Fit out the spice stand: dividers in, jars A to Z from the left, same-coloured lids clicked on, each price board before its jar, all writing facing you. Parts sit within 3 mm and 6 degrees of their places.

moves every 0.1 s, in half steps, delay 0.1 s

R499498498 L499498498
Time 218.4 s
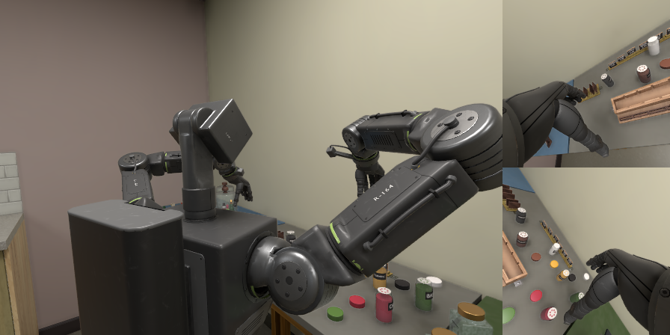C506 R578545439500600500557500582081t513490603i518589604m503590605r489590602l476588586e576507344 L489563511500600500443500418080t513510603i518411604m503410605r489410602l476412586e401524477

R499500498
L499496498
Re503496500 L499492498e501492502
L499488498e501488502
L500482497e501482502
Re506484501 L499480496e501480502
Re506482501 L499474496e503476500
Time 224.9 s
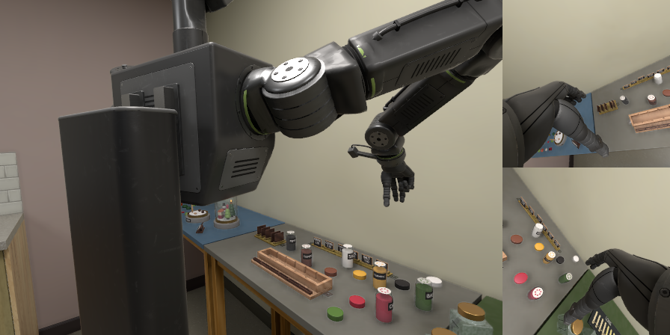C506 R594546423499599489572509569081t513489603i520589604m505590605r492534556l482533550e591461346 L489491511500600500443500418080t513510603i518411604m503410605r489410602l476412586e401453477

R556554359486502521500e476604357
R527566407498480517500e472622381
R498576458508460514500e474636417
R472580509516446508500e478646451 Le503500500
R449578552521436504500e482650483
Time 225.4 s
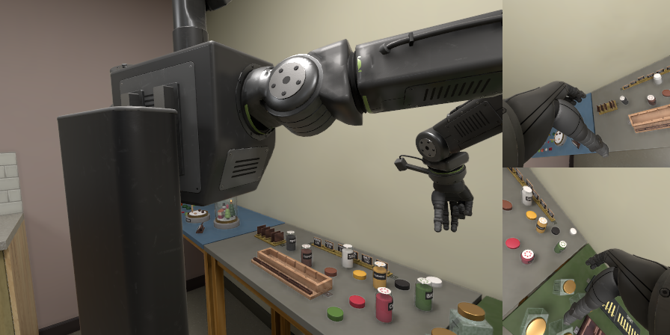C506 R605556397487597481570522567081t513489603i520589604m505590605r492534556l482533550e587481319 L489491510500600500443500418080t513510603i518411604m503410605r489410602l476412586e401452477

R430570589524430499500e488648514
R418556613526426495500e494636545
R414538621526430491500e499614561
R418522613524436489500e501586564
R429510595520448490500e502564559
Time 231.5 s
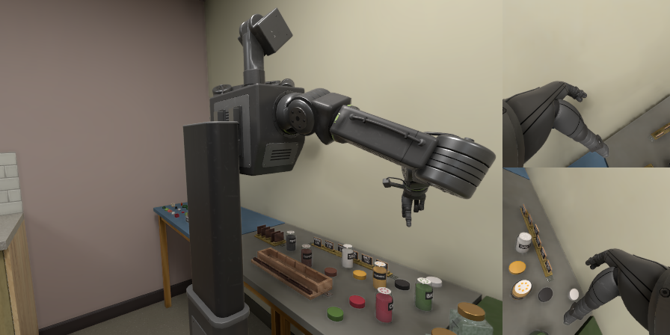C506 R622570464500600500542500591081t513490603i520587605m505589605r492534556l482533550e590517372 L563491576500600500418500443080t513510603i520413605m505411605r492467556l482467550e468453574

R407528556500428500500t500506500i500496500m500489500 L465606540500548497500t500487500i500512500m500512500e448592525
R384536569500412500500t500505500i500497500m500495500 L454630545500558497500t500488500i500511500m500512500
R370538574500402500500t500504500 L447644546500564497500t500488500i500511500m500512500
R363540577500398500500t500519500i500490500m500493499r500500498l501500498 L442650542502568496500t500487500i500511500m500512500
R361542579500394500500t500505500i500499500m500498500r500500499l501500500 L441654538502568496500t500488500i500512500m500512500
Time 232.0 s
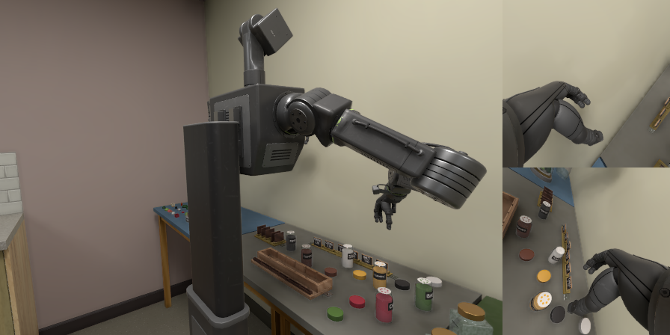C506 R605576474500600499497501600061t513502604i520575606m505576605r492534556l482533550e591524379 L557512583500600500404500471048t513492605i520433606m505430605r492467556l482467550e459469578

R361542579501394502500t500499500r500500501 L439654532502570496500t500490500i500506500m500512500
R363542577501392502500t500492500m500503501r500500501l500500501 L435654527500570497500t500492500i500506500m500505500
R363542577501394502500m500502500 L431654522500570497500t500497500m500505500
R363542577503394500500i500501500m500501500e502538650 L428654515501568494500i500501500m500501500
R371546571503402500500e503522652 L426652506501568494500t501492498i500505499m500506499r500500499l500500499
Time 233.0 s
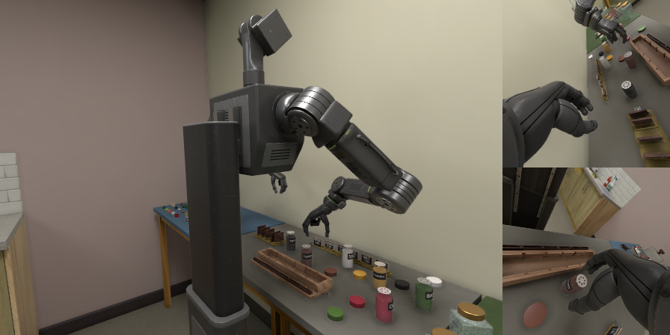C506 R558595502500600500404500527058t513504605i520574606m505575605r492534556l482533550e593539426 L530572590503600497420505560017t513475604i520446605m505446605r492467555l483467550e455490579

L446624476500542497500
L458616482499532498500
L470604488500522500500e537572492
L480594490500514500500e533574487
R499498498 L487582493e526570485
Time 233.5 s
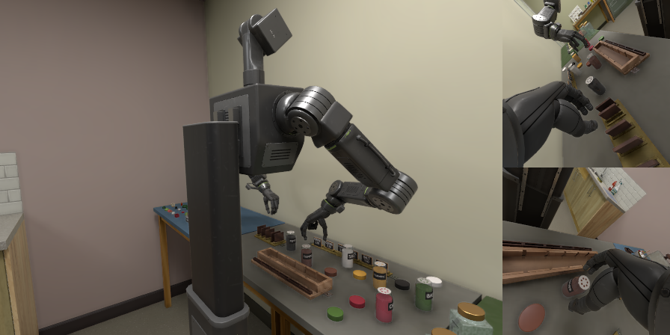C506 R557598502500600500403500523058t513504605i520574606m505575605r492534556l482533550e592540428 L520597586504600495440506580018t513476605i520445605m505446605r492467555l483467550e463503579

L492574493502504499500e528566484
L495566494e524562482
L498560497e524560479
L498554497e521556479
L498548497e521552479
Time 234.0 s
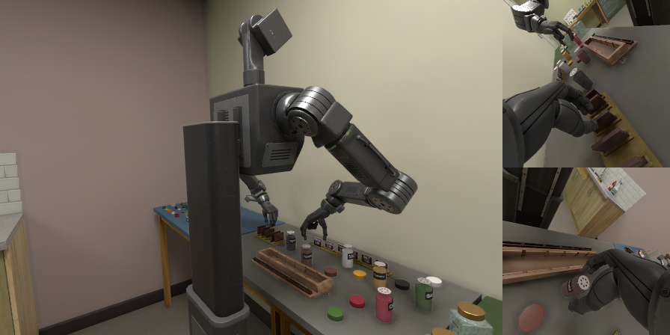C506 R557598503500600500403500524058t513504605i520574606m505575605r492534556l482533550e592540428 L518612586504600495443507582018t513476605i520445605m505446605r492467555l483467550e468516576

L499534496e516538485
hold
hold
hold
hold
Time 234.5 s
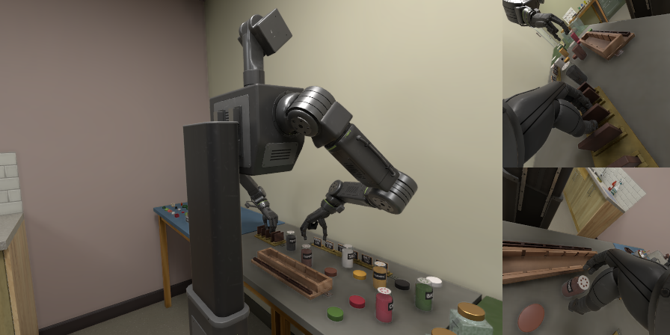C506 R557598503500600500403500524058t513504605i520574606m505575605r492534556l482533550e592540428 L518619586504600495443506582018t513476605i520445605m505446605r492467555l483467550e470523573

hold
hold
R500500497 L500496497
R502500496 L499496496
hold
L499496496
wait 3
Lt500496500i500502500m500503500
L499500498t500494500i500505500m500505500
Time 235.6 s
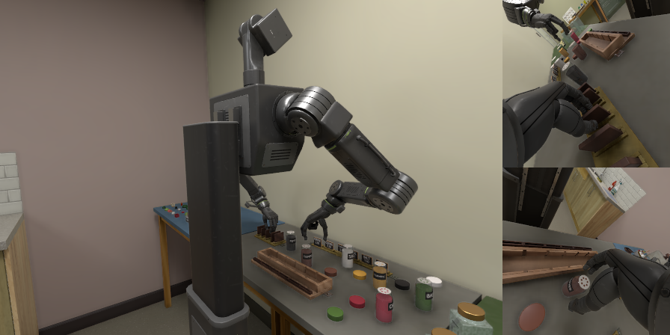C506 R557598502500600500403500524058t513504605i520574606m505575605r492534556l482533550e592540428 L518619585504600495443506582017t513476605i520445605m505446605r492467555l483467550e470522573

Lm500505500
Lt500495500i500505500m500506500
Lt500495500i500505500m500506500
Lt500495500i500505500m500506500
Lt499500500i500505500m500501500
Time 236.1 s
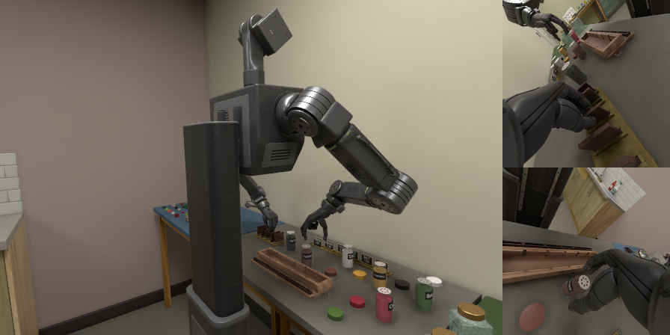C506 R557598502500600500403500524058t513504605i520574606m505575605r492534556l482533550e592540428 L518619586504600495443506582004t513469605i520452606m506453606r492467555l483467550e470522573

Lt500497499i500501500m500502499
Lt501483493i498506497m499508495r500499499l500500499
Lt504470485i497512494m499514492r500500498l500500498
Lt505463478i496517491m498518489r500500497
Lt505465479l500500498
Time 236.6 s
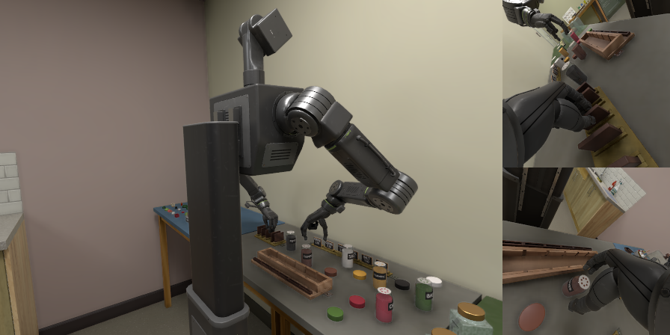C506 R557598503500600500403500524058t513504605i520574606m505575605r492534556l482533550e592540428 L518619586504600495443506582000t512467604i519454605m502454605r492466554l482467549e470522573

Lr500500498l502502501
Lt505466480
Ll502502502
Lm498518489l502502503
hold
Ll501502503
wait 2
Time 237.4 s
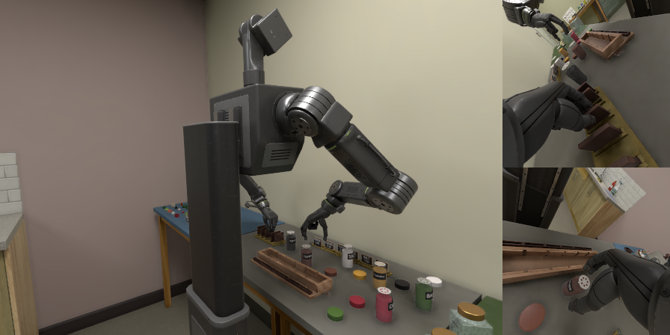C506 R557598502500600500403500524058t513504605i520574606m505575605r492534556l482533550e592540428 L518619586504600495443506582000t513467604i521455605m506454605r492467552l484472552e470522573

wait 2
L500486497
L499472496
L499446488
L497426472
L497418437502502499500
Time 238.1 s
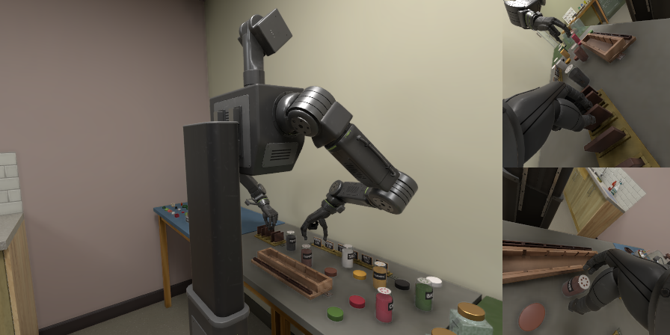C506 R557598503500600500403500524058t513504605i520574606m505575605r492534556l482533550e592540428 L518614585504600495443506582000t513467604i521455605m506454605r492466552l484472552e468520574

L497422397502502496500
L495442362504500495500
L495462342502500493500
L495484332502500493500e469480496
L497498328502500493500e489492499
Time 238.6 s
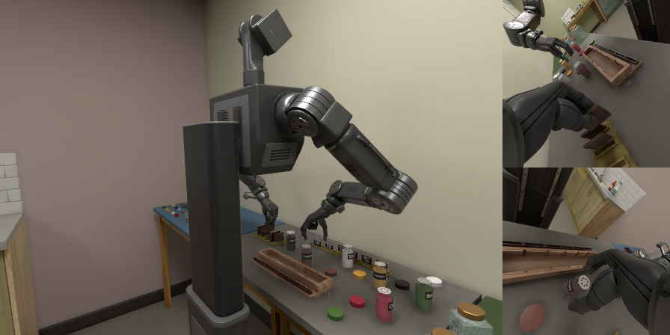C506 R557598502500600500403500524058t513504605i520574606m505575605r492534556l482533550e592540428 L517603564506600498444505583000t513467604i521455605m506454605r492466552l484472552e454508576

L496506327502500493500
L495510330502500493500
L494510338502500493500
L497510351501500492500e517548489
L500516384e507556482
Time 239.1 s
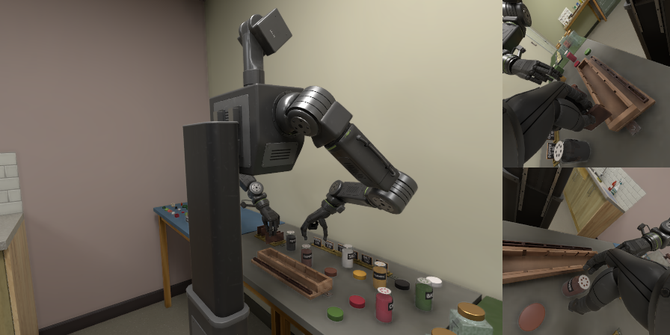C506 R557598502500600500403500524058t513504605i520574606m505575605r492534556l482533550e592539428 L516605532509600502444504583000t513467604i521455605m506454605r492466552l484472552e455508576

L500524422
L500524457
L500518480
hold
hold
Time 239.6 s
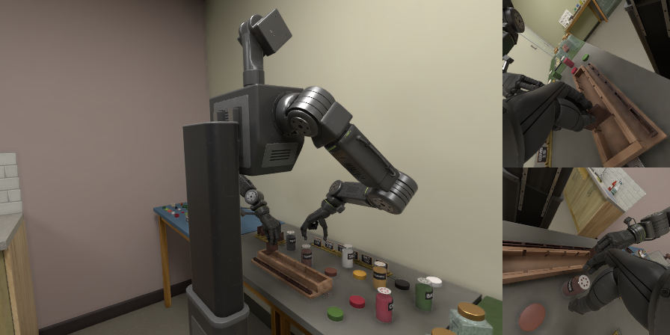C506 R557598502500600500403500524058t513504605i520574606m505575605r492534556l482533550e592540428 L517609520512599501444506583000t513467604i521455605m506454605r492466552l484472552e456517573

L499500498
hold
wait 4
L500500497503498498500
L502500499506496495500
hold
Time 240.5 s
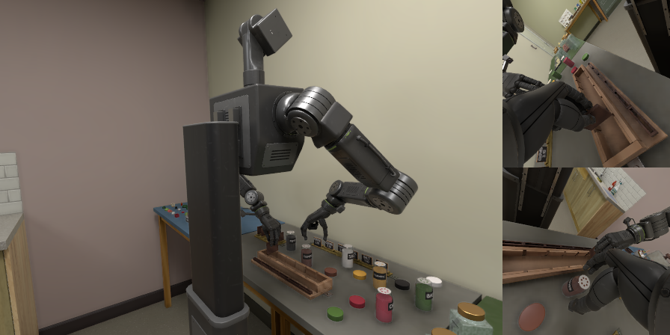C506 R557598502500600500403500524058t513504605i520574606m505575605r492534556l482533550e592540428 L517609520512599502444506583000t513467604i521455605m506454605r492466552l484472552e456518573

L499502498
L499506498
L499510498
L498510497
L496510495
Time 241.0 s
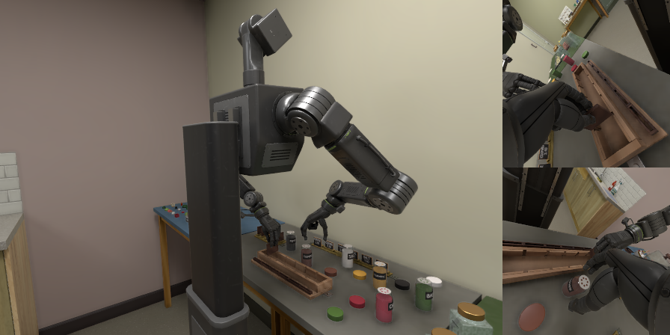C506 R557598502500600500403500524058t513504605i520574606m505575605r492534556l482533550e592540428 L517610520514599504443505582000t513467604i521455605m506454605r492466552l484472552e454519571

L496510495500500503500
L498512497498500504500
L502512499496500508500
L504512499494500509500
L506512501493500510500
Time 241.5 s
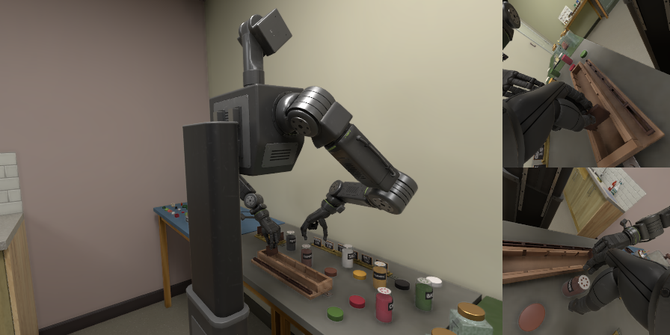C506 R557598502500600500403500524058t513504605i520574606m505575605r492534556l482533550e592540428 L516613520511599502443505582000t513467604i521455605m506454605r492466552l484472552e456520572

L504514502493500510500
L504514502494500509500
L503514500
L502512499
L500512497
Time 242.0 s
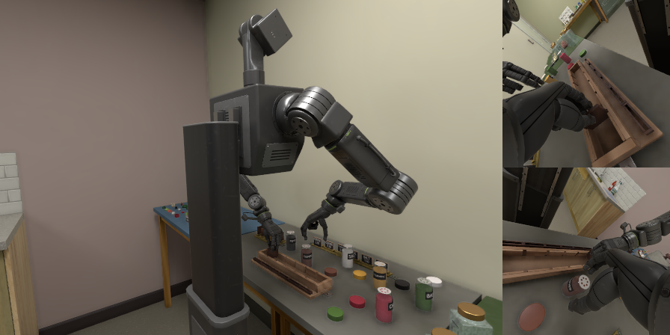C506 R557598502500600500403500524058t513504605i520574606m505575605r492534556l482533550e592540428 L517616520505600498442504582000t513467604i521455605m506454605r492466552l484472552e462520573

L500510497
L500508497
hold
hold
hold
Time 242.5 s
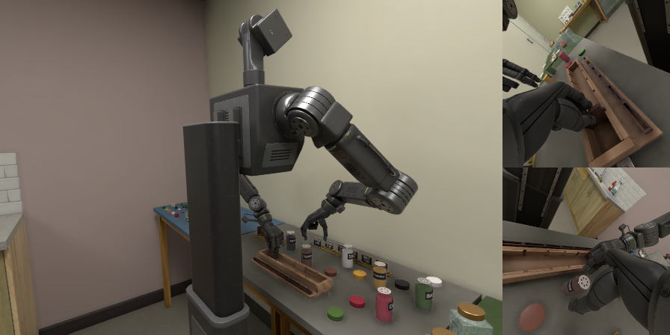C506 R557598502500600500403500524058t513504605i520574606m505575605r492534556l482533550e592540428 L517617520505600498442504582000t513467604i521455605m506454605r492466552l484472552e464521573

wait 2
Lt501479491i497510496m499513493
Lt501492497i499503498m500504498
Lt500501500i500499500m501499500l500499500
Lt500501500i500498500l500499500
Lt500501500i500498500m501498500l501500500
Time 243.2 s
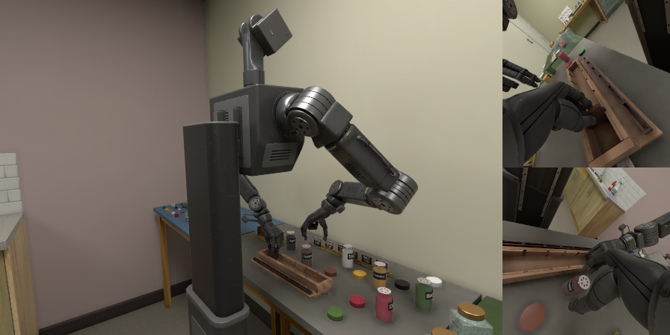C506 R557598502500600500403500524058t513504605i520574606m505575605r492534556l482533550e592540428 L517617520505600498443504582003t514469605i521453605m505453606r492466552l484471552e464521573

Lt500502500i500498500m501498500l500501500
Lt500506500i500494500m500493500r500500501l500499500
Lt500511499i499491500m500490499r500500502
Lt499515499i500487500m500489499l500497498
Lt499517500i499484500m500487500r500500502l500498499
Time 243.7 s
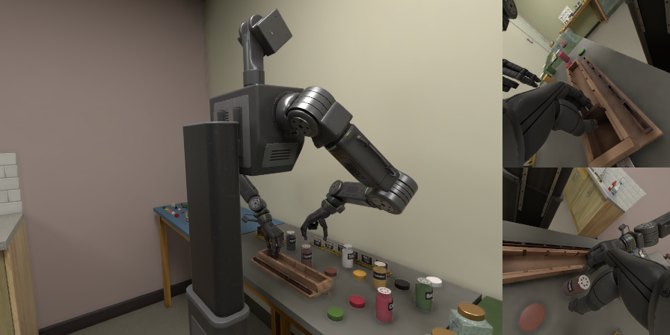C506 R557598502500600500403500524058t513504605i520574606m505575605r492534556l482533550e592540428 L517617520505600498443504582019t513476604i521445605m505445605r492466553l483471552e464521573

Lt499518501i499484501m500485501l500499500
R504498489 Lt500492500i499505500m500505500r500500502l499498499
R515496473 L499500498t500489500m500506500
R529494450 Lt500489499i500511499m500512499
R547492424 Lt500493500i500506500
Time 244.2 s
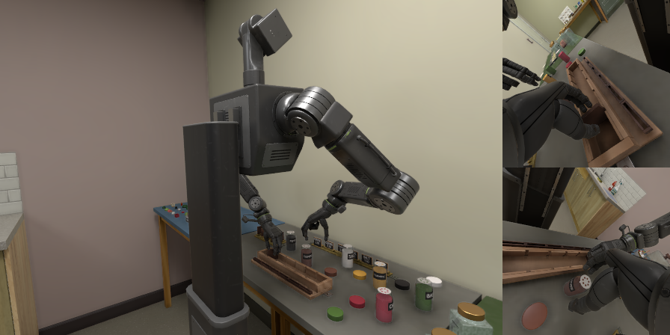C506 R558598501500600500403500524058t513504605i520574606m505575605r492534556l482533550e592539427 L517618521505600498443504582027t512481605i520441606m506441606r492466556l482468550e464521573

R553494414 L499500496t501492498i499503499m500503499r500500499
R549502419 Lt501500500i500501500m500501500r499500500
R535506440500498500500 L499490496t500498499i500502499m500501499r499500500
R520506464 L499472498t501487496i499508498m499507498r500500498l500500499
L497460512t500498500i500501500m500501500r501500500l501500500
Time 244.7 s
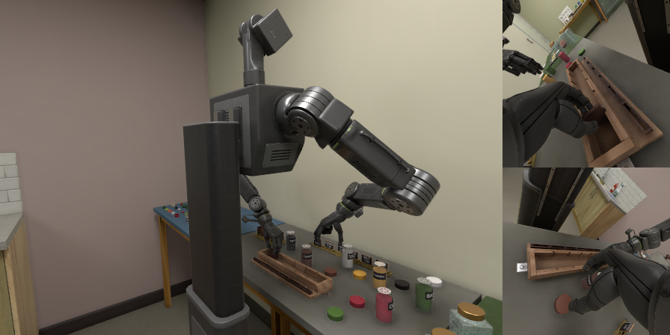C506 R567597487500600500403500523058t513504605i520574606m505575605r492534556l482533550e596536413 L517617520505600498443504582018t513476604i520445605m506445604r491467555l482467550e464521573

R501500494500500500500 L496458541t501489497i499505499m500505499r500499499l501500499e492452519
R499500498 L494468578498500501500t499507502i501496501m500497501r500500501l500500501e482450516
L493480616m500497501
L492488644t499508502l500500501
L492490660497502500500
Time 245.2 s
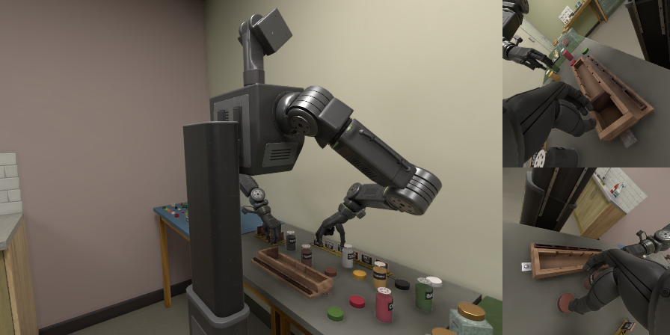C506 R568598486500600500403500523058t513504605i520574606m505575605r492534556l482533550e596536412 L516611533504600499443503582014t513473604i520446605m505446605r492466555l482467550e460513576

L489490667496502498500
L491490669
L491492669497500500500
L491494669e532512506
L491496663498500501500
